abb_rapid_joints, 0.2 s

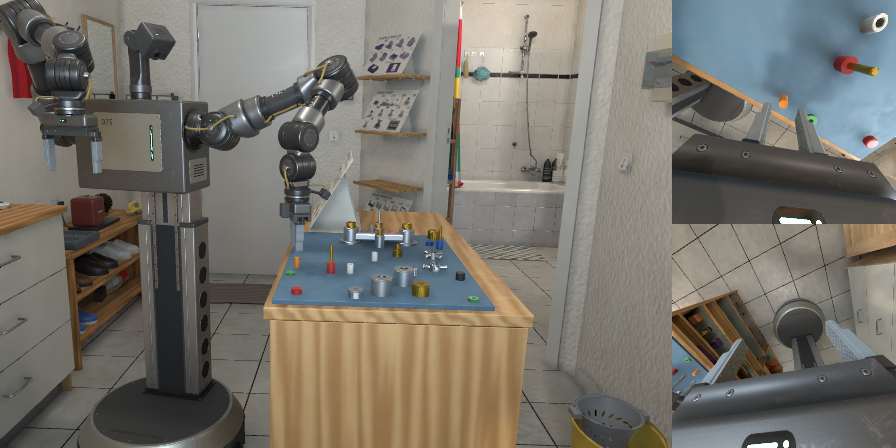R joints 141 -12 -121 91 -44 48 -161, 453 61 1144, 0 0 -100, 0 -100 0, 110. L joints 11 117 -46 135 -49 -1 60, 225 542 935, 0 0 -100, 86 50 0, 34. Torso joints 734. Base. Camera 1558 907 1292, -96 -19 -21, -20 98 3
T_ROB_R: MoveAbsJ [140.8,-11.5,-121.4,91.4,-43.7,48.4,-160.6], vmax, fine, tool0;
T_ROB_R: g_MoveTo 110.0;
T_ROB_L: MoveAbsJ [11.3,117.5,-45.5,134.5,-48.5,-0.9,60.5], vmax, fine, tool0;
T_ROB_L: g_MoveTo 33.9;
Set_torso [734.0];
Set_base [0.0,0.0,0.0];

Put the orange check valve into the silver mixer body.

T_ROB_R: MoveAbsJ [140.8,-11.6,-121.4,91.3,-43.7,48.5,-160.7], vmax, fine, tool0;
T_ROB_L: MoveAbsJ [10.7,115.5,-46.6,133.9,-48.1,-3.0,59.9], vmax, fine, tool0;
